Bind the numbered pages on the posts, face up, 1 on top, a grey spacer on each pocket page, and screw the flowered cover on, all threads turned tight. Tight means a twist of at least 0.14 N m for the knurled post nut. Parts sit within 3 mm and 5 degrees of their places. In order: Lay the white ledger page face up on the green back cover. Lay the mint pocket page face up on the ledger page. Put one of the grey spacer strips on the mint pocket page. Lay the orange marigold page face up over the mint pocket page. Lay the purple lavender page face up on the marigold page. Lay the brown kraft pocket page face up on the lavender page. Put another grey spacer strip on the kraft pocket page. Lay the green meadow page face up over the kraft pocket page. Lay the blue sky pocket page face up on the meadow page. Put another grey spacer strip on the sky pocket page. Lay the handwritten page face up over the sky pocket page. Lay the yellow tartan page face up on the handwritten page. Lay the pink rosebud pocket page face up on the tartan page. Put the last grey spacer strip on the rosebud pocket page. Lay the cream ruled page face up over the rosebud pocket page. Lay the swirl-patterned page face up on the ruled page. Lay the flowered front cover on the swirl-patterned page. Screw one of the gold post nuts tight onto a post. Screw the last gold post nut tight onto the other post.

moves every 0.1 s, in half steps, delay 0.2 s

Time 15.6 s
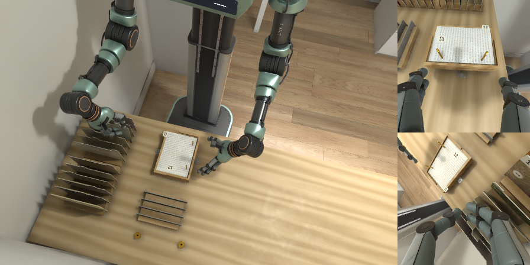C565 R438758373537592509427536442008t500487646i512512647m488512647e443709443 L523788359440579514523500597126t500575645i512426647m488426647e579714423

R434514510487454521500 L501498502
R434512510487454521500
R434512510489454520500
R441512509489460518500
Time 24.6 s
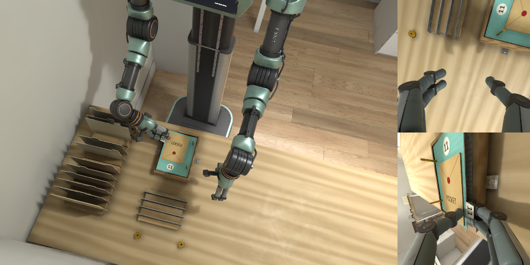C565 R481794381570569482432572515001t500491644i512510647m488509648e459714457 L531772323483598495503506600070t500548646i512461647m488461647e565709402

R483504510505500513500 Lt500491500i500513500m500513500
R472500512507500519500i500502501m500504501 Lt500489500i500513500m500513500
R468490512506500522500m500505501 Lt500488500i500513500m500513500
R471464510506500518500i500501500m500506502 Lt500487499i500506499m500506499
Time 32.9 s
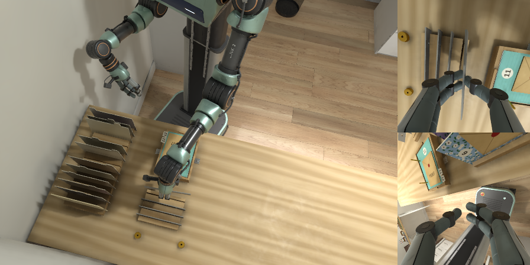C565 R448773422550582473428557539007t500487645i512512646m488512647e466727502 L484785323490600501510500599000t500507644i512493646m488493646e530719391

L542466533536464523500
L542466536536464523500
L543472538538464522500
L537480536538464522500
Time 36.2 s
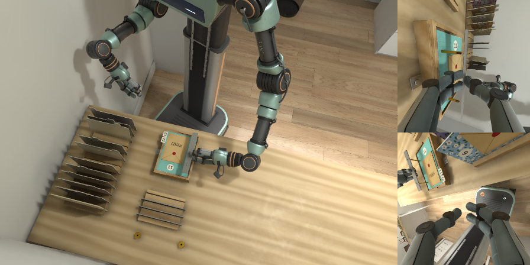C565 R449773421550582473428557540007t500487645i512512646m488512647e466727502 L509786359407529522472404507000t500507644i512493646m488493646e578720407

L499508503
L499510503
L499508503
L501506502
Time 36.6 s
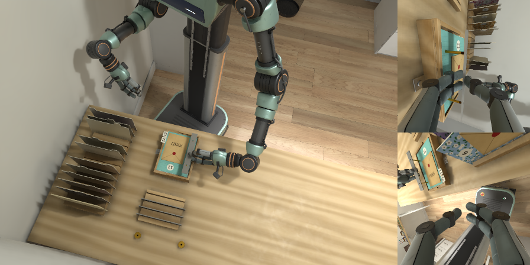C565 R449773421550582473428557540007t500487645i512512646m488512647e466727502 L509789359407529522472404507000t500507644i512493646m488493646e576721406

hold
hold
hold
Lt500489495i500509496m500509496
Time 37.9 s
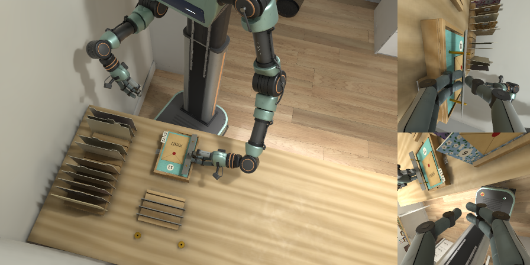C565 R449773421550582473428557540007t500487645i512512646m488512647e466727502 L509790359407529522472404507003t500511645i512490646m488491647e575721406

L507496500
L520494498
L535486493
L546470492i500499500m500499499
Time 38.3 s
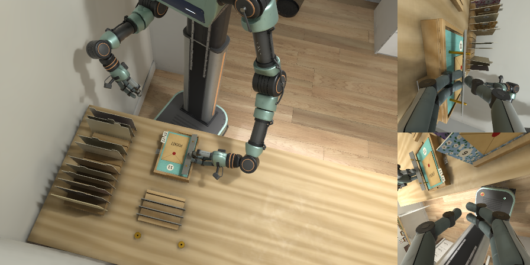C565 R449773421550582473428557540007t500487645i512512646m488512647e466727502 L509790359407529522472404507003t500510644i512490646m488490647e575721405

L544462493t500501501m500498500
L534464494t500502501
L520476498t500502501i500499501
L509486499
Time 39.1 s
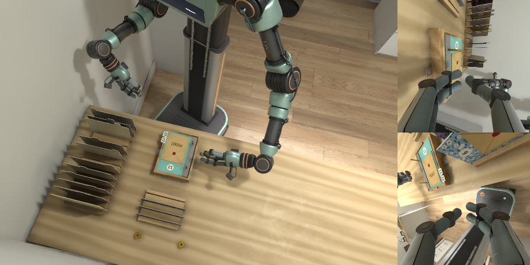C565 R449773421550582473428557540007t500487645i512512646m488512647e466727502 L520782356407529522472404507006t500512645i512488647m488489647e586716406

B501504515
B502508531
B502512547
B502515559
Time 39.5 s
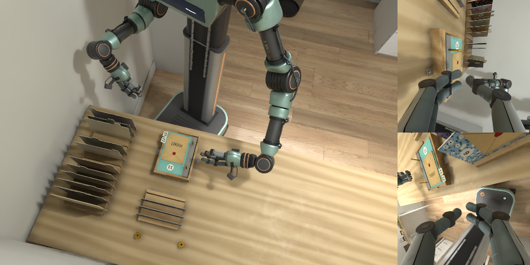C565 R450773420551582473428557538007t500487645i512512646m488512647e466727501 L522782356407529520471404507007t500512645i512488647m488489647e587716406

B503517566
B503518571
B503518570
B503517568
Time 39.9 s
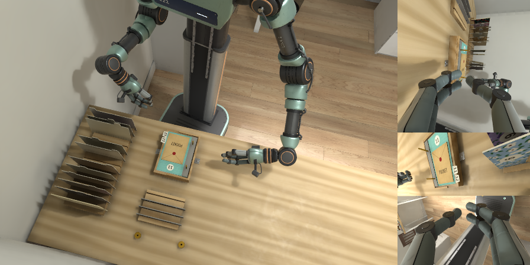C565 R464773407554582482422557526007t500487645i512512646m488512647e467727490 L546782356405529505471404502007t500512645i512488647m488489647e601716416

L498496504500500500500 B503515559
B502512546
B501508531
B500504516
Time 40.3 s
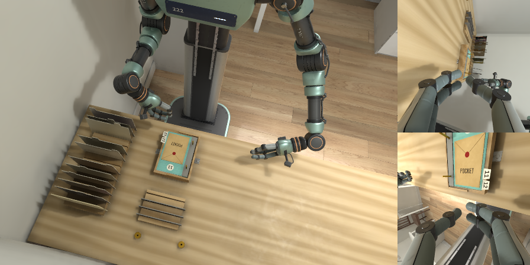C565 R484773395557582493418557510007t500487645i512512646m488512647e470727477 L574782361405529486471404496007t500512645i512488647m488489647e616716431

hold
hold
hold
hold
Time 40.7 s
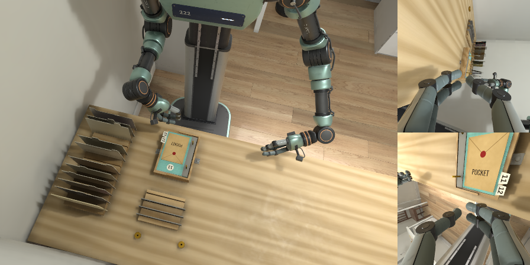C565 R490773393557582496418557505007t500487645i512512646m488512647e471727473 L582782364406529481472404494007t500512645i512488647m488489647e621716436

hold
hold
hold
hold
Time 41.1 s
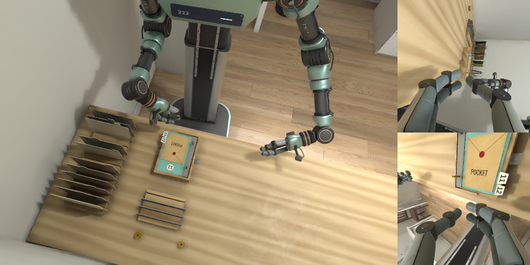C565 R490773393557582496418557506007t500487645i512512646m488512647e471727473 L582782364406529481472404494007t500512645i512488647m488489647e620716436

R484496493498496501500 L489498502494506497500
R468492481498492504500 L477500500485512495500
R448486466494488506500 L461500497477522492500
R429482453491484508500 L449500495469530490500
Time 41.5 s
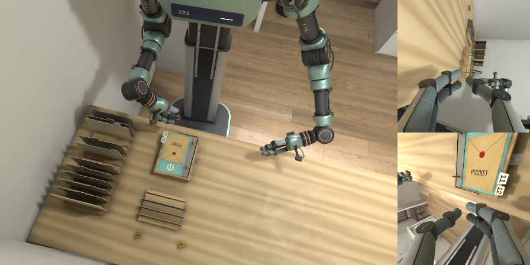C565 R489773392557582496418557504007t500487645i512512646m488512647e470727472 L581782364406530482471404496007t500512645i512488647m488489647e620717436

R416480447490480510500 L443500494462534487500
R412480444490478510500 L440502496462534487500
R413478442490478510500 L440500496460536486500
R414478443490478510500 L441500495460536486500
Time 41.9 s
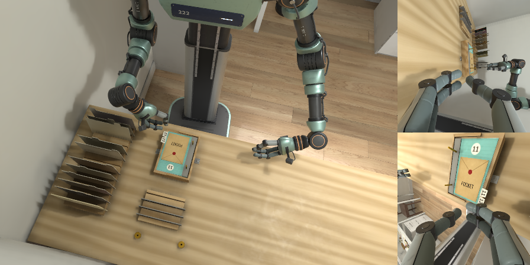C565 R476770383552585498415552492007t500487645i512512646m488512647e456729462 L572783363406533494466409522007t500512645i512488647m488489647e615719432

R414476443488478511500 L440500496460536486500
R414478443490478510500 L440502496461536488500
R417478444490478510500 L441500495462536487500
R414478443488478511500 L440500496461536485500
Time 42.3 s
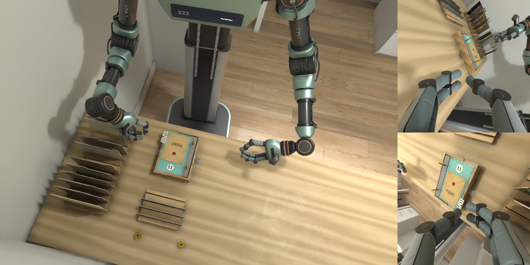C565 R457765370546589500414544474007t500487645i512512646m488512647e440727448 L559784362410543507468424556007t500512645i512488647m488489647e608722429

R413480442489474513500 L440500496460536486500
R417484444490468515500 L441500497461536488500
R424488449489460518500 L441500497461536488500
R432496454489454520500 L440500496461536488500
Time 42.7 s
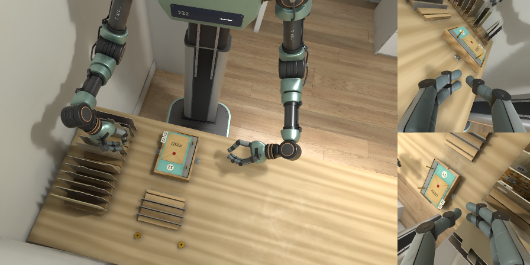C565 R439762357539592500417535457007t500487645i512512646m488512647e430721435 L547785361418555516480446582007t500512645i512488647m488489647e598726426

R446502462491452521500 L441500497462536487500
R454504469491450521500 L441500497461536485500
R459506473493450520500 L443500498462534487500
R460508475493450520500 L449500500465532488500
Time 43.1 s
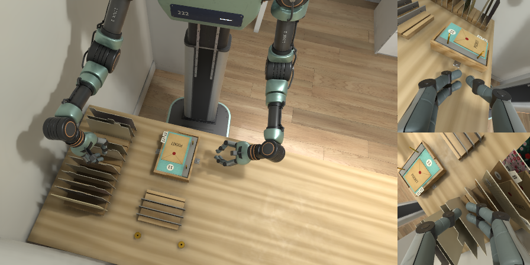C565 R424761347526597504431521430007t500487645i512512646m488512647e429714421 L534785359428567519500473596007t500512645i512488647m488489647e585728425

R463508475493452520500 L459500501472526491500
R466506478493456520500 L472500500481516495500
R474504483495466515500 L487500501489508497500
R484502488496476509500
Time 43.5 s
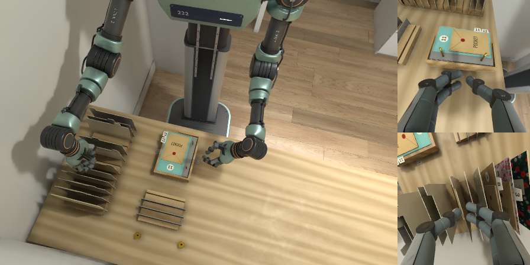C565 R415763341510599506458510410007t500487645i512512646m488512647e431711414 L523786358439577516521496598007t500512645i512488647m488489647e572728427

R493500495499488505500 L501498502500500500500
hold
R501498502498500501500
hold
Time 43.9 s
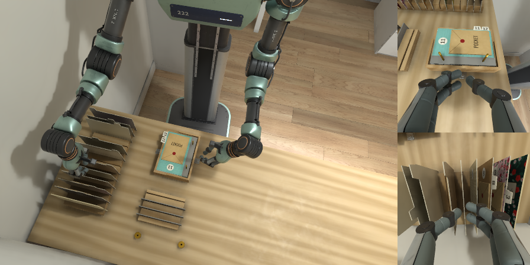C565 R410764338502600505476505403007t500487645i512512646m488512647e432709412 L522786358441579515525500597007t500512645i512488647m488489647e570728428

hold
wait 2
R503496501 L504500502
hold
R504496502
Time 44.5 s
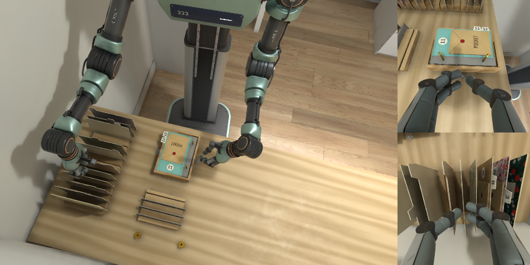C565 R410764338501600504476504403007t500487645i512512646m488512647e432710412 L522786358440579515524500597007t500512645i512488647m488489647e570728427

R504496502
hold
hold
R503508501
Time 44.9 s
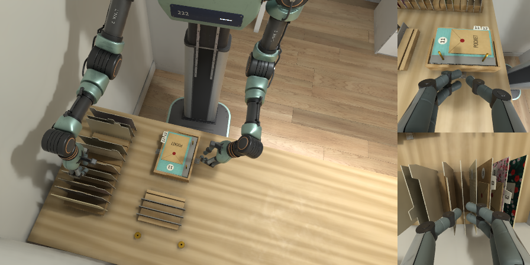C565 R410764338501600504476504403007t500487645i512512646m488512647e432710412 L522786358440579515524500597007t500512645i512488647m488489647e570728428

R504522502500498500500
R505532504
R506538506500498500500
R507532508t500503499i500497499m500497499
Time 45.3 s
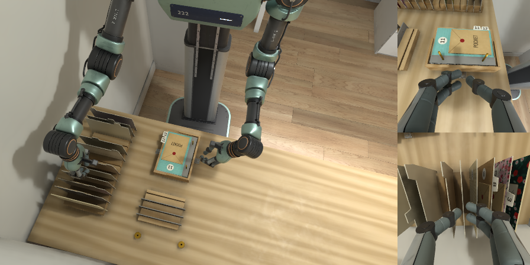C565 R411766338501600504476504403007t500487645i512512646m488512647e432710412 L522786358440579515524500597007t500512645i512488647m488489647e570728428

R504522507t500502500i500497500m500497500
R501510506t500504500i500496500m500495500
Rt500503501i500496501
Rt500504500i500496500m500496500
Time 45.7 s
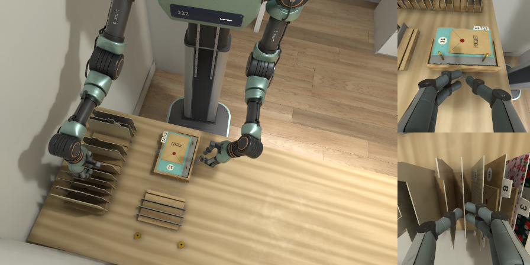C565 R411773338501600504477504403003t500489645i512509646m488509646e433711413 L522786358440579515524500597007t500512645i512488647m488489647e570728428

Rt500501500i500499500m500499500
Rt500509495i500493496m500492496
Rt500517490i500487493m500486493
Rt500522487i500483491m500482491
R501494502i500484492m500483491
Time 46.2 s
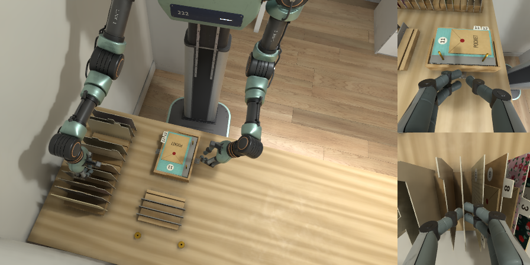C565 R411774339501600504477504403000t500492645i512507646m488507647e433711413 L522786358440579515524500597007t500512645i512488647m488489647e570728427

R501478502m500483491
R506460499499500498500
R527446494497500488500
R551440484494502473500
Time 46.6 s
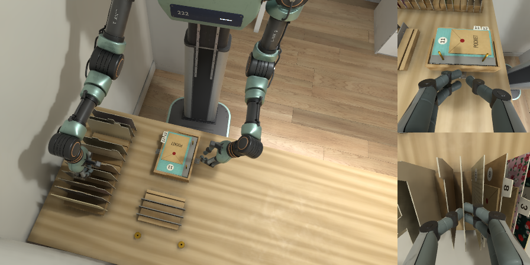C565 R411772339501600504477504403000t500493644i512506646m488506646e433711413 L522786358440579515524500597007t500512645i512488647m488489647e570728428

R575444477493502460500
R591456473491502452500
R597462472489504449500
R600464472488506444500
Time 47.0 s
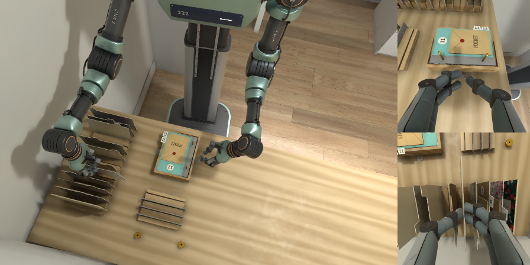C565 R421761335519598501477505403000t500493644i512506646m488506646e432710412 L522786358440579515524500597007t500512645i512488647m488489647e570728428

R599468480491508445500
R597474488498512445500
R585488506510520453500
R572500525522528457500
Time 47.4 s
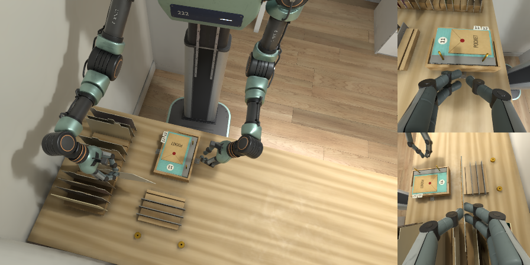C565 R443753329554584493475507403000t500493644i512506646m488506646e433709411 L522786358440579515524500597007t500512645i512488647m488489647e570728428

R555514542531532466500
R535522552536532474500
R526526557541532479500
R526526557542534480500
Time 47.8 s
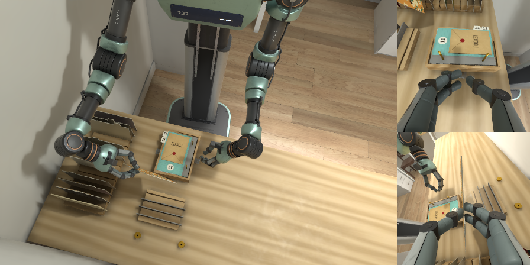C565 R459753333575565491463530412000t500493644i512506646m488506646e435714416 L522786358440579515524500597007t500512645i512488647m488489647e570728428

R526526557542532480500
R525528559542532480500
R526528557542532480500
R526530557542532480500
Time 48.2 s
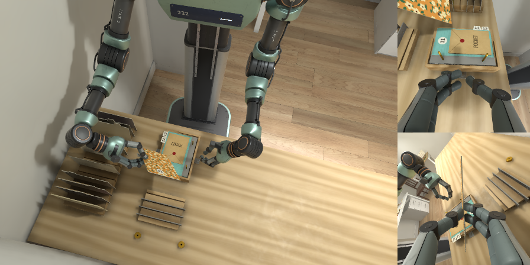C565 R464759345582556490451560436000t500493644i512506646m488506646e436720428 L522786358440579515524500597007t500512645i512488647m488489647e570728427

R527534558544532479500
R527538558544532479500
R525540555539532480500
R523540551536530482500
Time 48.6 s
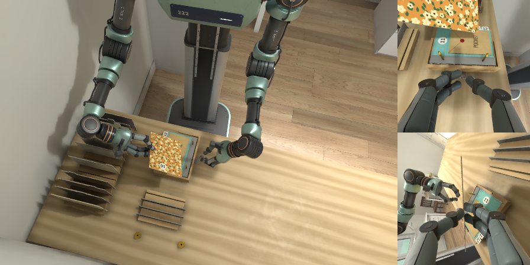C565 R469765357587548486450582471000t500493644i512506646m488506646e437725442 L522786358440579515524500597007t500512645i512488647m488489647e570728427

R520532542529522486500
R515522530520516491500
R507510517511508496500
hold
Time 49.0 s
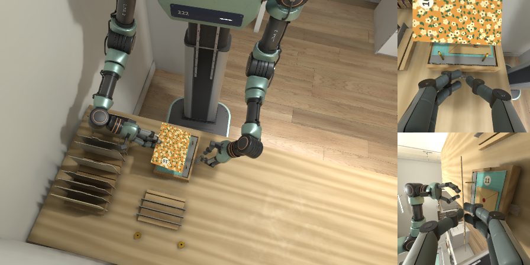C565 R474773367589541480459591503000t500493644i512506646m488506646e439727453 L522786358440579515524500597007t500512645i512488647m488489647e570728427

R500498500
hold
R503500501
R511502498
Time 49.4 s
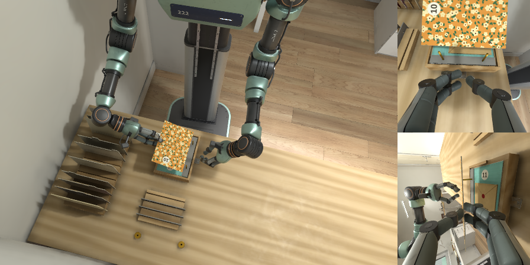C565 R475775369589540479461591510000t500493644i512506646m488506646e440727455 L522786358440579515524500597007t500512645i512488647m488489647e570728427

R519506496
R521510497
R520514498
R511514498
